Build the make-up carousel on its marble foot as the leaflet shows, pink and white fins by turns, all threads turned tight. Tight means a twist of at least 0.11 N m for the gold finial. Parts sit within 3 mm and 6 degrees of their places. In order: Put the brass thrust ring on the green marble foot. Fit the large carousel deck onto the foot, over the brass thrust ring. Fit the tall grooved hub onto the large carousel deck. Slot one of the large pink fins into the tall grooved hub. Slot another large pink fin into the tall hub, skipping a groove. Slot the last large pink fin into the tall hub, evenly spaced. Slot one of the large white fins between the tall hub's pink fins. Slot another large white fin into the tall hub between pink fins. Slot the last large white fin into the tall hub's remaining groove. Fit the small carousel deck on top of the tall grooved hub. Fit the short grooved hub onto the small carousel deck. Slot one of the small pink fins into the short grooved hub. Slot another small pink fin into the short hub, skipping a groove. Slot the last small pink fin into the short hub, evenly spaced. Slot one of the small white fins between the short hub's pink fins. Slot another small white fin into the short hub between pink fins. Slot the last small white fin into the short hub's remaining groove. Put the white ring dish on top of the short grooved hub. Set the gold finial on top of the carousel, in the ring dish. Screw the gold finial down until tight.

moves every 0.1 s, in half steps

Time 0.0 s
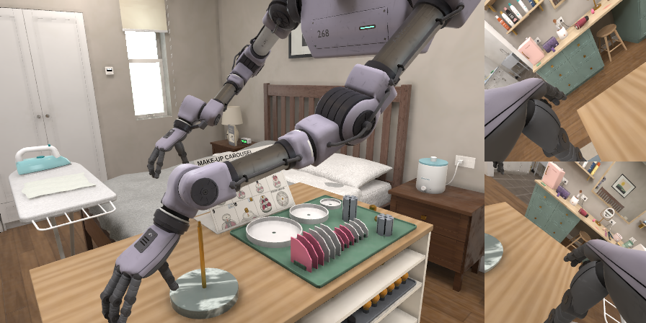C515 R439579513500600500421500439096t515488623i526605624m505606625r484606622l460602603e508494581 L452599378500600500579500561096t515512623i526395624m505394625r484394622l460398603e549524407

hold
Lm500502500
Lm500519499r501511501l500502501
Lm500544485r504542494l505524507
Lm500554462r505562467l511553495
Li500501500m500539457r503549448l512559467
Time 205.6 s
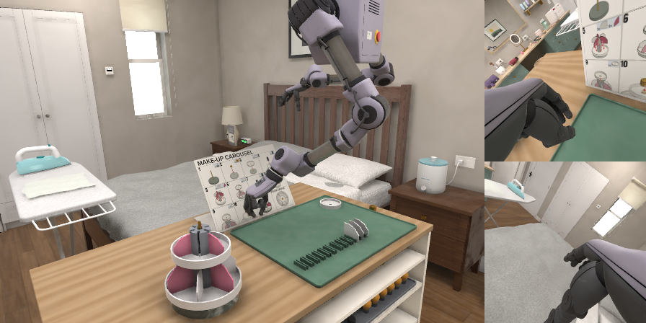C515 R563551704484598510424481562096t515488623i526605624m505606625r484606622l460602603e667511658 L511624524500600500598500518013t515467625i522439626m505440625r489460566l473463559e595534496

B468464551
B463457560
B459452567
B458449571
B458449571
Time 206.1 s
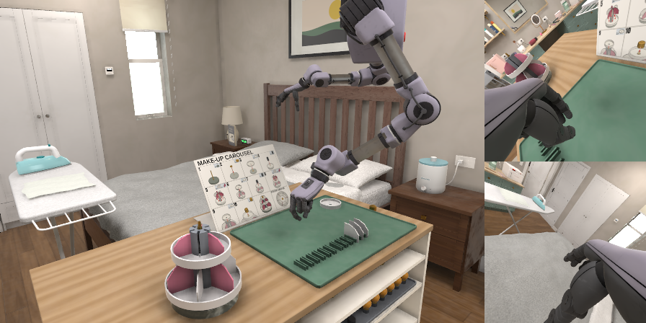C515 R560551703482598506411481542096t515488623i526605624m505606625r484606622l460602603e672511680 L552624516500600501592500540013t515467625i522439626m505440625r489460566l473463559e637534507

B460452568
B462456563
B467462555
B473469544
B480477533
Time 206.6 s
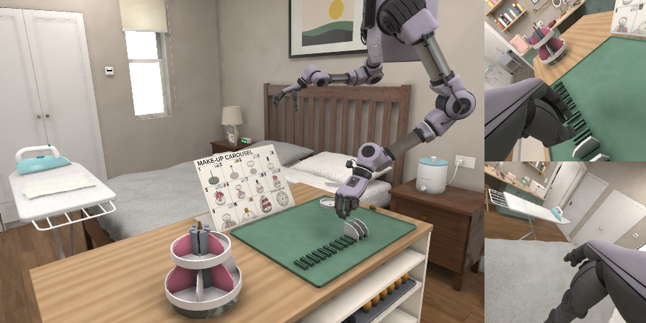C515 R557551701481598502405481524096t515488623i526605624m505606625r484606622l460602603e671511703 L587624516500600501582500558013t515467625i522439626m505440625r489460566l473463559e674534526

B489488518
hold
hold
hold
hold
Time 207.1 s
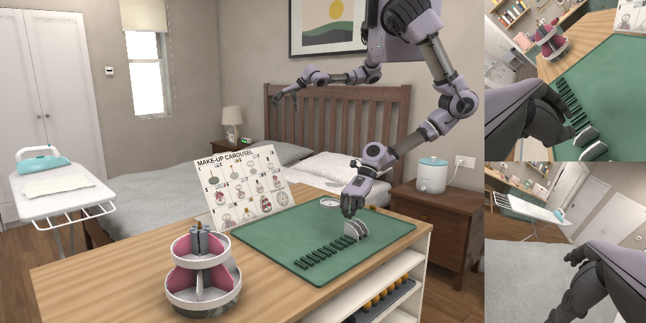C515 R556551700481598501404481522096t515488623i526605624m505606625r484606622l460602603e670511706 L590624516500600500581500559013t515467625i522439626m505440625r489460566l473463559e679534529

hold
hold
L504520500500498500500
L509542500
L509554500500498500500
L506552499500498500500
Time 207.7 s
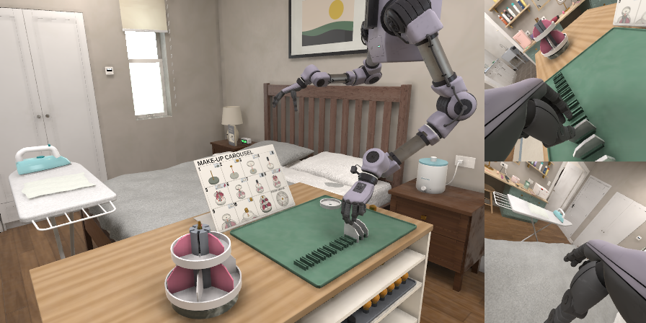C515 R556551700481598501404481522096t515488623i526605624m505606625r484606622l460602603e670511706 L591632516500600500580500560013t515467625i522439626m505440625r489460566l473463559e676536528

L503542501
L500532500
L500518500
hold
hold
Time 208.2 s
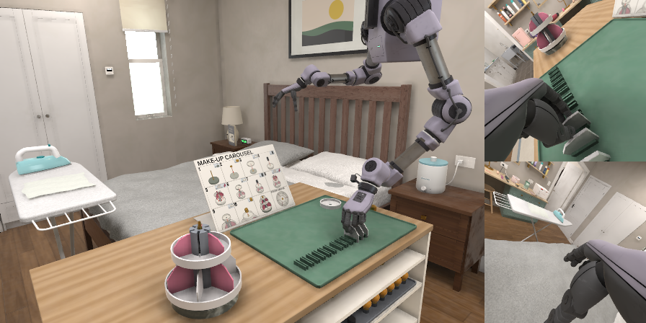C515 R556551700481598501404481522096t515488623i526605624m505606625r484606622l460602603e670511706 L591639516500600500579500561013t515467625i522439626m505440625r489460566l473463559e672538527

hold
hold
hold
hold
L499500498
hold
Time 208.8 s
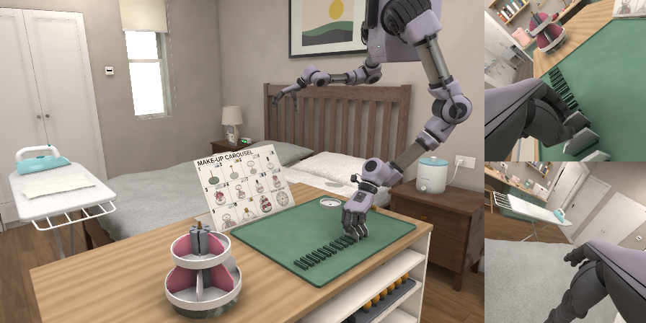C515 R556551700481598501404481522096t515488623i526605624m505606625r484606622l460602603e670511706 L591639516500600500579500561013t515467625i522439626m505440625r489460566l473463559e672538527

hold
hold
Lt500497500i500504500m500502500
L501500502t500493500i499507500m500505500
Li499507499m500505500
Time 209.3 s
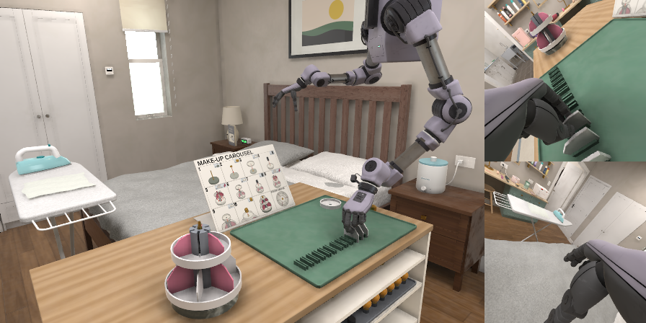C515 R556551700481598501404481522096t515488623i526605624m505606625r484606622l460602603e670511706 L591639516500600500579500561004t515463625i521444626m505443625r489460566l473463559e672538527

L501500502t500494500i499507499m500505500
L501500502t500498499i500502499m500505500
L501496502498502501500t501494498i500503499m500501499
L502478504494508507500t502487496i500505498m500503498r500500498l500500499
L501456502492512510500t502481493i499509497m500506496r500500497l500500497
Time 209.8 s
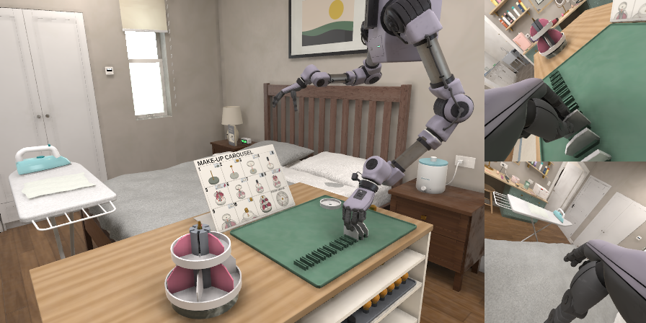C515 R556551700481598501404481522096t515488623i526605624m505606625r484606622l460602603e670511706 L591635517497600497582504558000t515460625i521446626m505445625r489459565l473463559e674537527

L494436492493502508500t502481493i499510496m500508496r500500497
L479420483497486503500i499511496r500500497l500500498
L457406469499470503500r500500497l500500498
L443404456498456501500t503482493r500500497l500500498
L428406443500444500500
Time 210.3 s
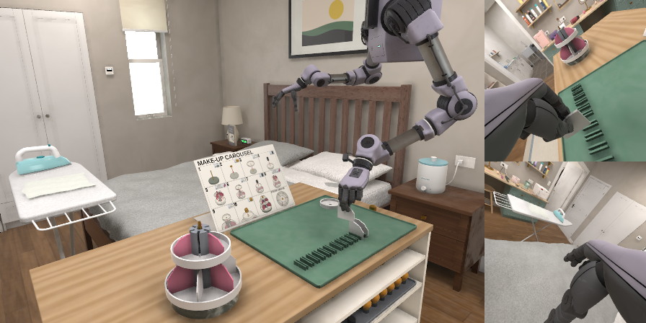C515 R556551700481598501404481522096t515488623i526605624m505606625r484606622l460602603e670511706 L582613509495600494566508574000t514460625i521446626m505446625r489459560l473463555e677535529

L421414437500438500500r500499497l500499498
L413420430499432498500
L410426427499430498500
L407432426497430499500r500499498l500499498
L405436422497430499500
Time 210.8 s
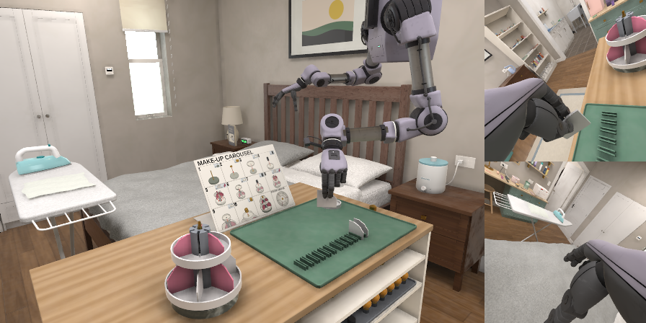C515 R556551700481598501404481522096t515488623i526605624m505606625r484606622l460602603e670511706 L560594491498600493512507599000t514460625i521446626m505446625r488458556l473461552e650546520

L400442420499432498500
L398448417499436498500
L398456417498444496500
L407464422497454499500
L425476437497470499500
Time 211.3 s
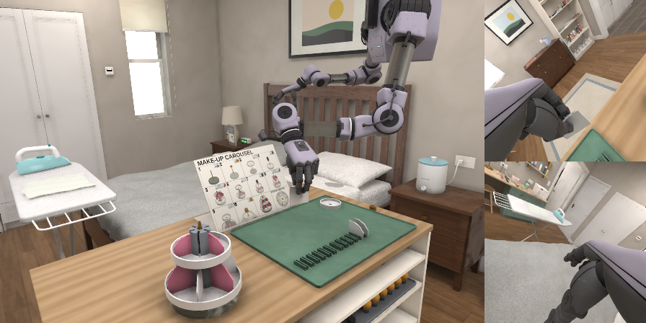C515 R556551700481598501404481522096t515488623i526605624m505606625r484606622l460602603e670511706 L535583470503600493464507593000t514460625i521446626m505446625r488458556l472461551e609542506

L452488458499486498500
L476498480500496500500
L492500493
hold
hold
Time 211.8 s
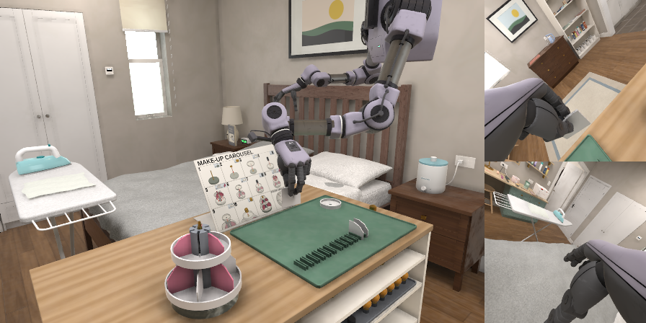C515 R556551700481598501404481522096t515488623i526605624m505606625r484606622l460602603e670511706 L531582466503600493461507592000t514460625i521446626m505446625r488458556l472461551e600539504

B501501500
B508503500
B520506501
B534510501
B546514502
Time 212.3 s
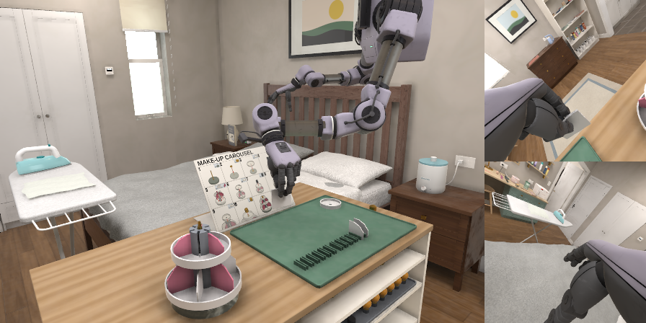C515 R546551699481598501404481522096t515488623i526605624m505606625r484606622l460602603e663511705 L521582465503600493461507592000t514460625i521446626m505446625r488458556l472461551e593539503

B555517502
B558518502
B558519502
B555518502
B547515502
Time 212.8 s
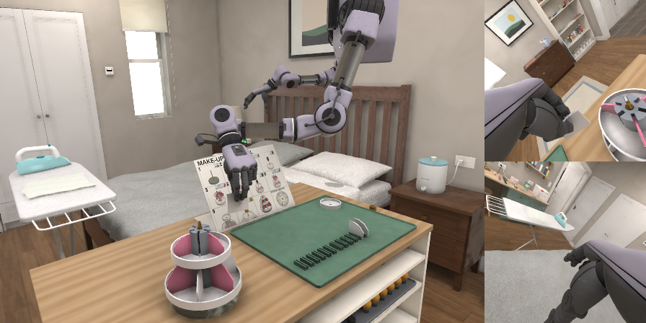C515 R514551693481598501404481521096t515488623i526605624m505606625r484606622l460602603e631511700 L491582459503600493460507591000t514460625i521446626m505446625r488458556l472461551e564539498

B537511502
B523507501
Li499512495r500499500l500499499 B509503500
hold
hold
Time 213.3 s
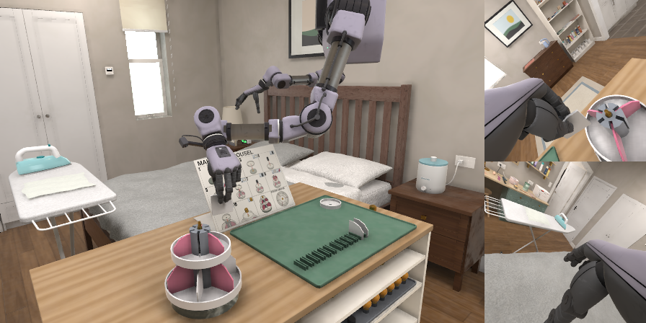C515 R506551691481598501404481521096t515488623i526605624m505606625r484606622l460602603e620511698 L483582457503600493460508591000t514460625i521446626m505446625r488457556l472460550e552539496

hold
hold
hold
L488512492501494502500
L477522484503486501500
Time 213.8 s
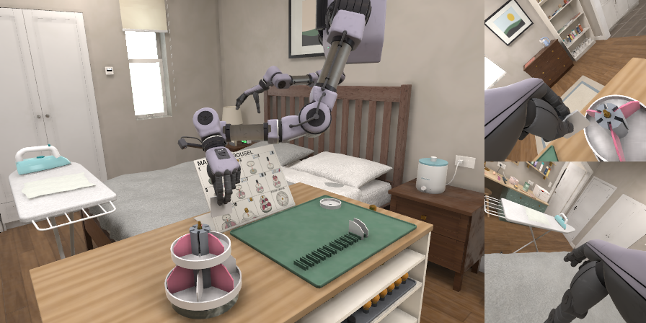C515 R506551691481598501404481521096t515488623i526605624m505606625r484606622l460602603e620511699 L482584456503600494457507590000t514460625i521446626m505446625r488457556l472460550e552539496

L475522483503486501500
L481520487503490501500
L493524494
L499522498
L500516500
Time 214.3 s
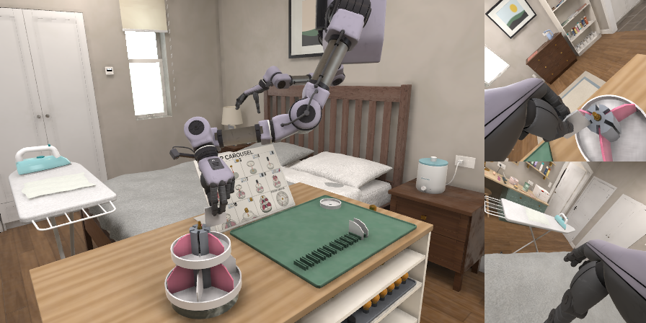C515 R506551691481598501404481521096t515488623i526605624m505606625r484606622l460602603e620511698 L479589454503600496451505587000t514460625i521446626m505446625r488457556l472460550e545536497

hold
hold
hold
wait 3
L503500501
hold
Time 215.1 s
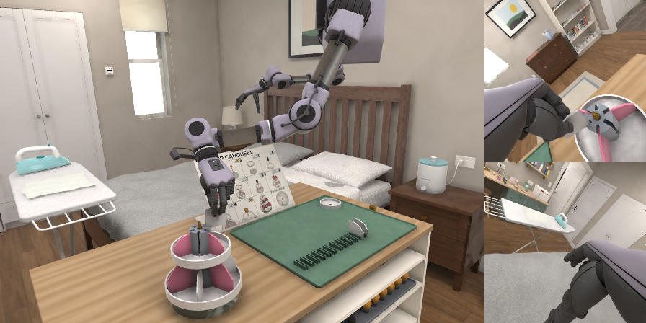C515 R506551691481598501404481521096t515488623i526605624m505606625r484606622l460602603e620511699 L479590454503600496452505587000t514460625i521446626m505446625r488457556l472460550e545536497

hold
hold
L497518499
L497538499498498501500
L498554501
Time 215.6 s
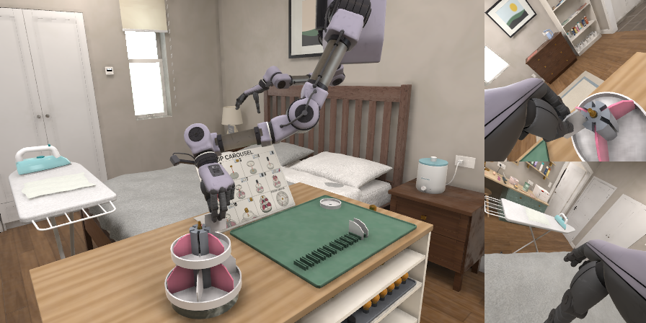C515 R506551691481598501404481521096t515488623i526605624m505606625r484606622l460602603e620511698 L478595454503600495451506587000t514460625i521446626m505446625r488457556l472460550e544536498

L498558501498498501500
L498548501
L498530501
L500516500
hold
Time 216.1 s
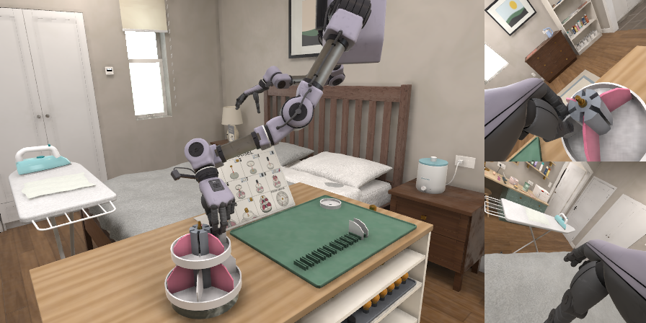C515 R506551691481598501404481521096t515488623i526605624m505606625r484606622l460602603e620511698 L478604454503600494450506587000t514460625i521446626m505446625r488457556l472460550e540534501

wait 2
L500502500t502491497i500506498m500504498
L499504498t499500500i500501500m500501500
Lt500501500i500499500m500499500
hold
Lt500500499i500499500m500499500
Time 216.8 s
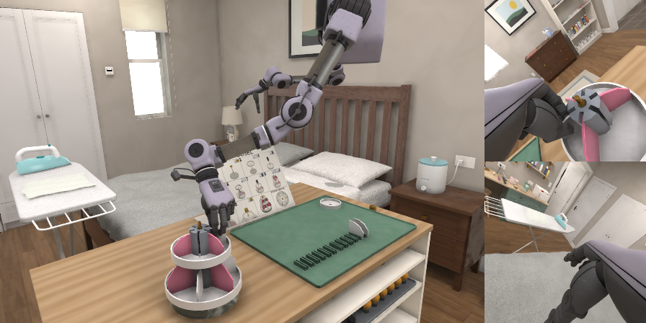C515 R506551691481598501404481521096t515488623i526605624m505606625r484606622l460602603e620511699 L478605454502600494450506587002t514462625i521445626m505444625r488457556l472460550e539534501

L500498500i500499500m500498500
L500478500t500505500i501495500m500495500
L503460501t501506500i501494499m500495500r500502504l500501504
L519462509t501504500i500496499r500501505l501502506
L541478518500504500500m500499500r500501505l501502506
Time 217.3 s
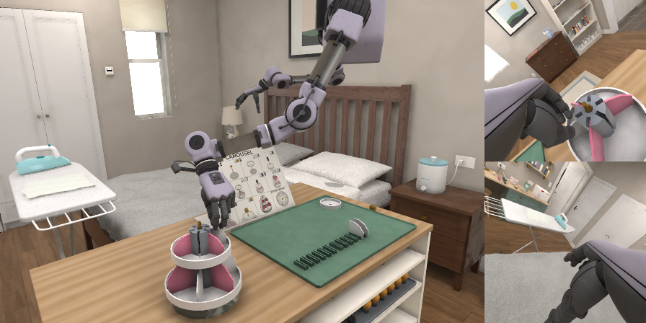C515 R506551691481598501404481521096t515488623i526605624m505606625r484606622l460602603e620511699 L479599454502600494450506587013t515467624i522439625m505439625r488458559l473461554e544536500

L571498531500514500500m500501500r500501505l500501504
L596514542502524499500m500501500r500501505l500500503
L613526550502534499500r500501504l500500502
L615528551503542501500
L616530552503546501500
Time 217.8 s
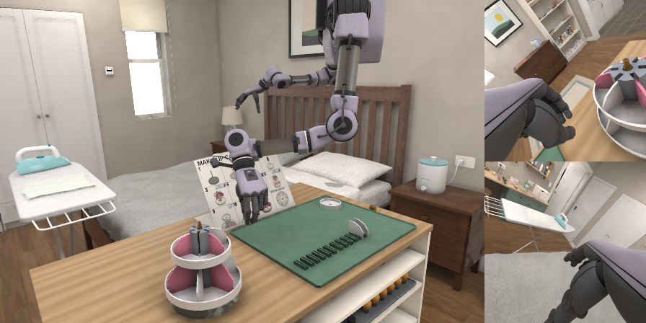C515 R506551691481598501404481521096t515488623i526605624m505606625r484606622l460602603e620511699 L503602465500600495473505596012t515467624i522439625m505440625r489460566l473462559e577545499

L618532552504548498500
L615532551504552498500
L615532549503554501500
L615534551503552501500
L618536552504554498500
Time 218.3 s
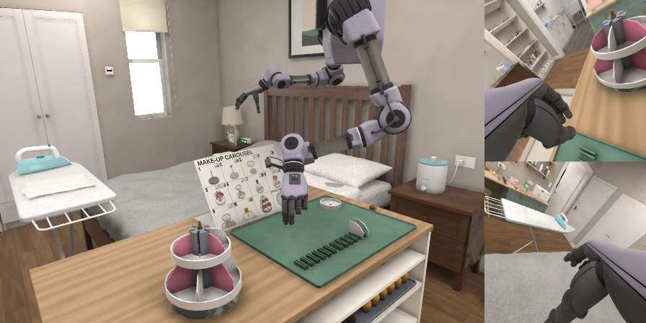C515 R506551691481598501404481521096t515488623i526605624m505606625r484606622l460602603e620511699 L534610478499600497519503598012t515467624i522439625m505440625r489460566l473462559e618539505

L615534551504554498500
L615534551504552500500
L616536552504548500500
L615538551503544501500
L610536549503538501500
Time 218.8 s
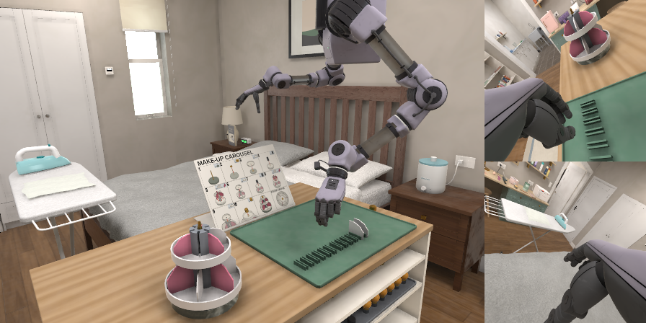C515 R506551692481598501404481521096t515488623i526605624m505606625r484606622l460602603e620511699 L563618492500600498560502580012t515467624i522439625m505440625r489460566l473462559e644522512

L605534547504532498500
L583528537504520498500
L555522525
L528514514503502501500
L511506504
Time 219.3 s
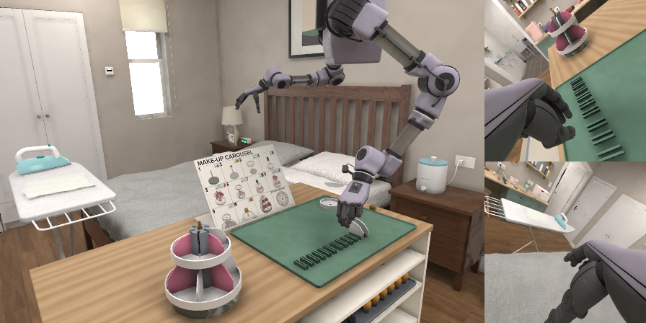C515 R506551691481598501404481521096t515488623i526605624m505606625r484606622l460602603e620511698 L582624500500600500572500570012t515467624i522439625m505440625r489460566l473462559e651514513

hold
hold
B499499499
B493493495
B484482486
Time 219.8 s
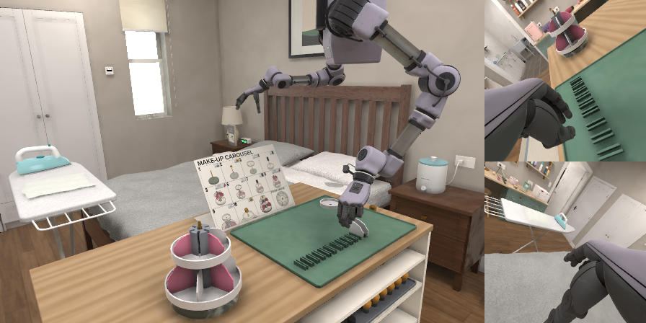C515 R507551692481598501404481521096t515488623i526605624m505606625r484606622l460602603e622511699 L582624500500600500572500569012t515467624i522439625m505440625r489460566l473462559e652514513

B474470477
B467463471
B464461469
B467464471
B475472478
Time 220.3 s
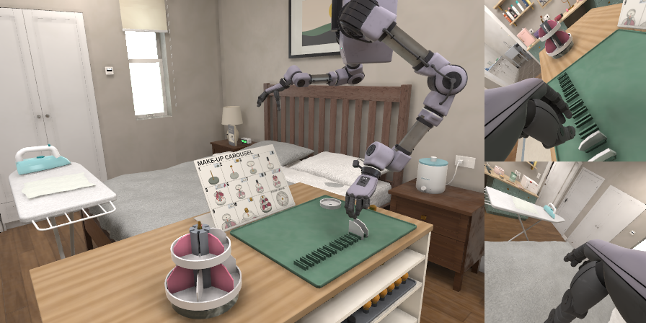C515 R539551716481598503407481530096t515488623i526605624m505606625r484606622l460602603e652511712 L595625518500600500578500562012t515467624i522439625m505440625r489460566l473462559e664514523

B486484487
hold
hold
hold
hold
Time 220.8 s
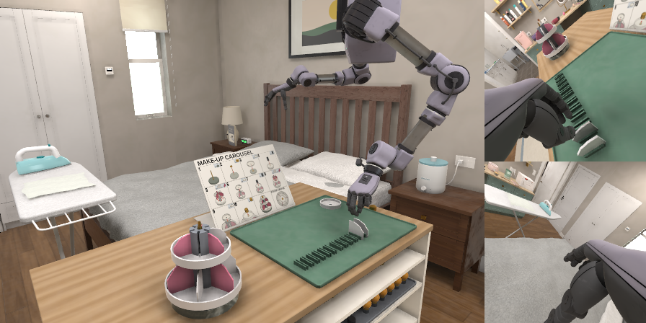C515 R545551721481598503407481533096t515488623i526605624m505606625r484606622l460602603e660511714 L597624521500600500580500560012t515467624i522439625m505440625r489460566l473462559e667514525

hold
hold
L498520496
L498542495
L496552495
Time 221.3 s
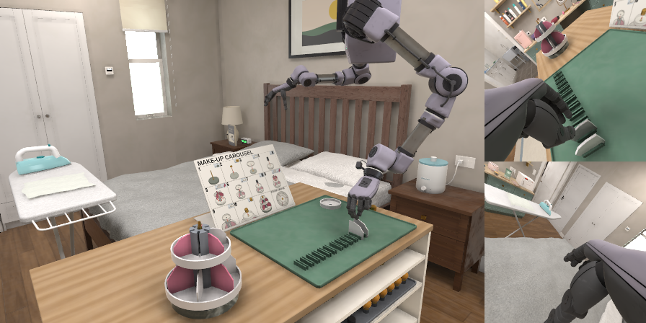C515 R545551721481598503407481533096t515488623i526605624m505606625r484606622l460602603e660511714 L597629521500600500580500560012t515467624i522439625m505440625r489460566l473462559e664517524

L499550498
L500542500
L499532498
L500516500
L500506500
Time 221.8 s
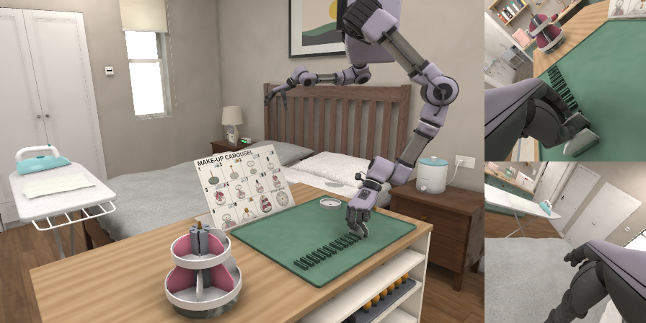C515 R545551721481598503407481533096t515488623i526605624m505606625r484606622l460602603e660511714 L597638521500600500580500560012t515467624i522439625m505440625r489460566l473462559e658523524

hold
hold
Lt500498500m500502500
Lt500495500i500504500m500505500
L503500501500498500500m500505500
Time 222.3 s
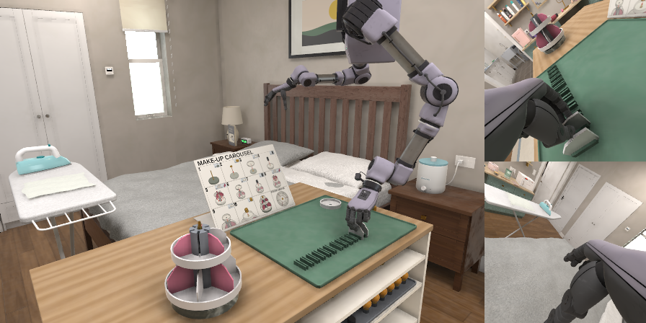C515 R546551721481598503407481533096t515488623i526605624m505606625r484606622l460602603e660511714 L597638521500600500580500560009t515465624i522440625m505442626r489460566l473462559e658523524

Lt500495500i500504500m500506500
L503502501t500496500i500504500m500506500
L502498499498502501500t500501500i500504500m500501499
L501480502494508507500t500501500i500504500m500500499
L502462499492512510500t500495499i500501500m500504499
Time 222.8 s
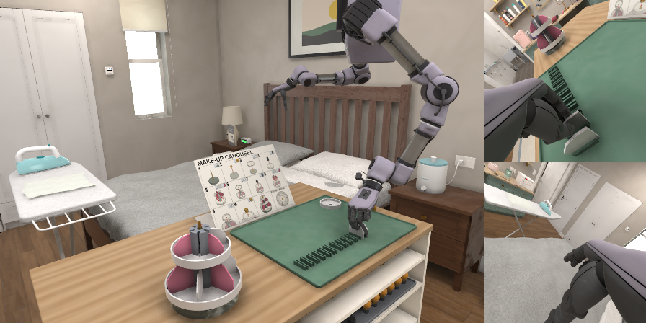C515 R545551721481598503407481533096t515488623i526605624m505606625r484606622l460602603e660511714 L597638521499600499580501560002t515463625i521446625m505446626r489460566l473462559e659522524

L497456488493510508500t501487496i500503498m500507497r500500498l500500499
L488458473t502481493i500506497m500510496r500500497l500500497
L471464452497502499500t502481493i499508496m500509495r500500497
L460470431495502494500i499509497r500500497l500500498
L447476412491504491500t502483494r500500497l500500498
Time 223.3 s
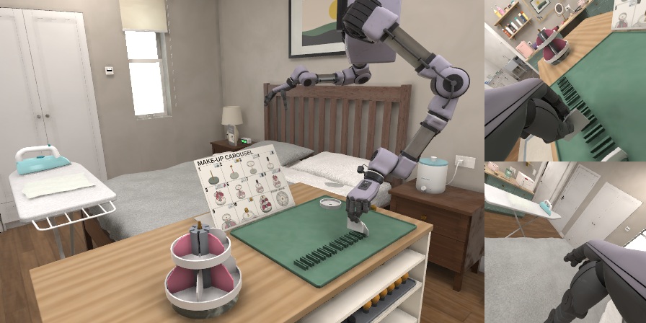C515 R546551721481598503407481532096t515488623i526605624m505606625r484606622l460602603e660511714 L592627511497600494584506554000t515460624i521445625m505448625r489460562l473462556e662517515

L437482406491504489500r500500497l500500498
L427482402492506488500
L419482405492508488500r500499497l500499498
L413480410494510487500
L406478415496512486500
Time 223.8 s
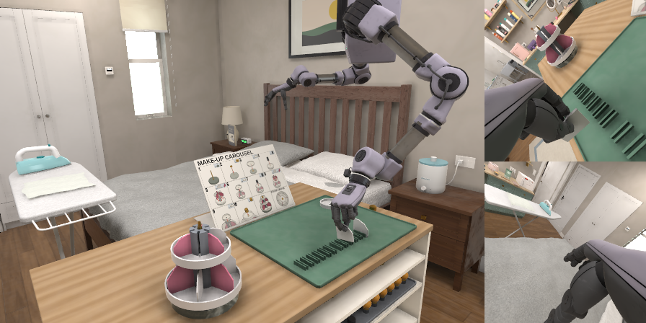C515 R546551721481598503407481532096t515488623i526605624m505606625r484606622l460602603e660511714 L573622486507599488587500549000t515461624i521446625m505448625r488459558l473461553e649517496

L400472425499514489500r500499498l500499498
L397466433502516490500
L396460442504520494500
L393454450506522495500
L393448459508524498500
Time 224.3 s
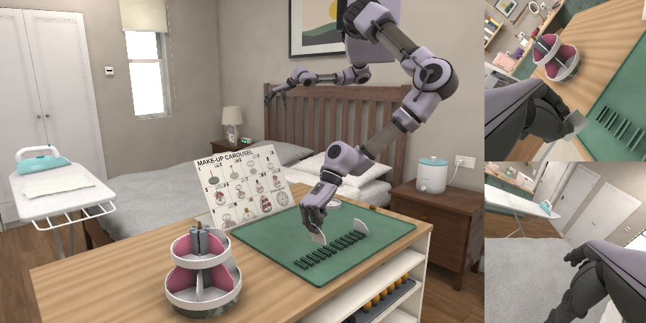C515 R546551721481598503407481532096t515488623i526605624m505606625r484606622l460602603e660511714 L547613470513599490594491534000t515461624i521446625m505448625r488458556l472460551e627511476

L390442467508526503500
L393440472510528507500
L395440477509528509500
L392434481508528512500
L398436483508524512500
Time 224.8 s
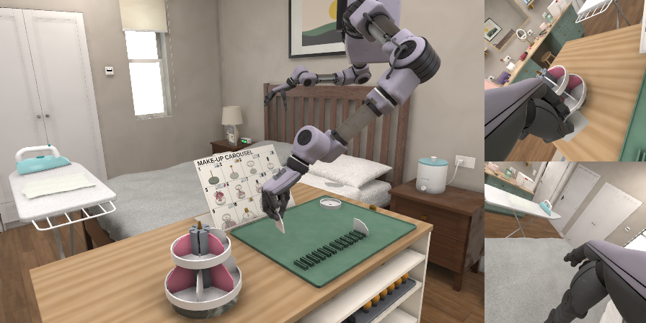C515 R545551721481598503407481533096t515488623i526605624m505606625r484606622l460602603e660511714 L519597463505600496600495509000t515461624i521446625m505448625r488458556l472460551e605498464

L397438481506524513500
L402444479505522515500
L413456478504518514500
L419464476503514512500
L433478478501508506500
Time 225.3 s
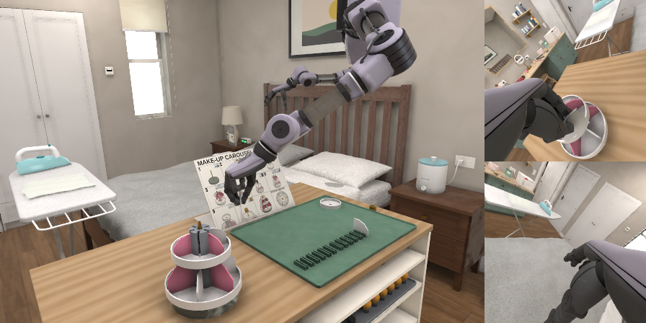C515 R545551721481598503407481533096t515488623i526605624m505606625r484606622l460602603e660511714 L494583458493600501599507491000t515461624i521446625m505448625r488458556l472460551e590495463

L451490480
L474498490
hold
hold
hold
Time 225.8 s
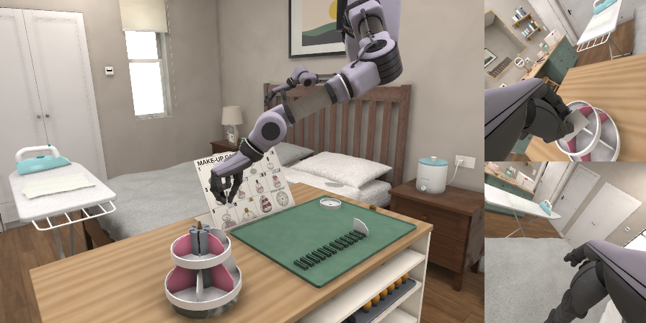C515 R546551721481598503407481533096t515488623i526605624m505606625r484606622l460602603e660511714 L487582455493600500599507489000t515461624i521446625m505448625r488458556l472460551e586499465

B501501500
B504509500
B509522500
L498496495 B515536501
B520546501
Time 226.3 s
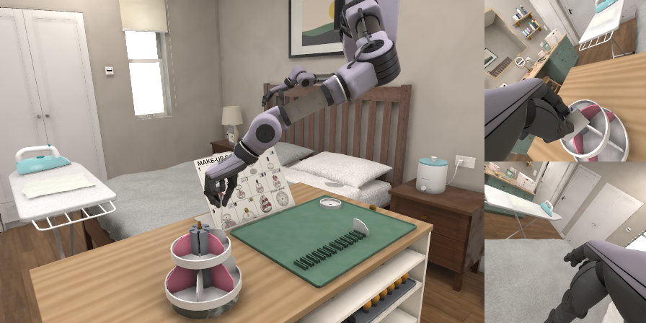C515 R540551715481598503407481532096t515488623i526605624m505606625r484606622l460602603e654511707 L482582448492600500599508489000t515461624i521446625m505448625r488458556l472460551e581499459

B522550501
B520546501
B515536501
B509521500
hold
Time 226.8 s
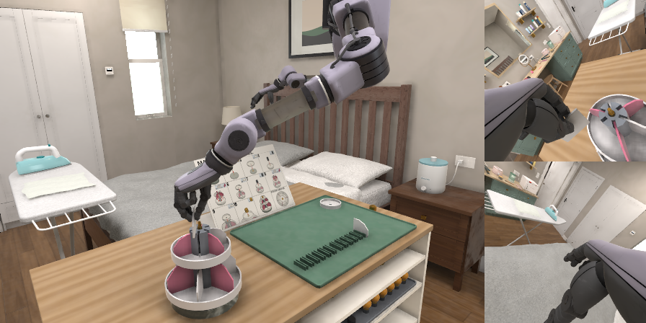C515 R525551696481598503407481532096t515488623i526605624m505606625r484606622l460602603e640511689 L468582429492600500599508490000t515461624i521446625m505448625r488458556l472460551e567499441

Lt501484494i499509496m500509495r500499500l500499500
hold
hold
hold
hold
